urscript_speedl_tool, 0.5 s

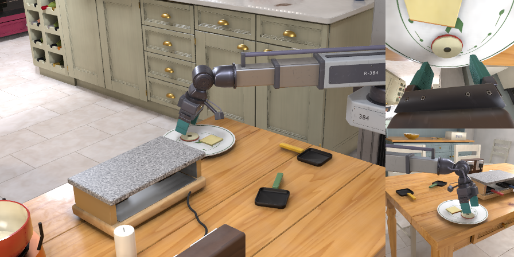R -52 752 1731, -33 94 12, -36 0 -93, 78. Base. Camera 1568, -2 41 91, 100 4 0

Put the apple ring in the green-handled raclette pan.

speedl(in_tool([0.022, 0.000, 0.060, 0.00, 0.00, 0.00]), a=5)
rq_move(43)
set_base([0.000, 0.000, 0.000])
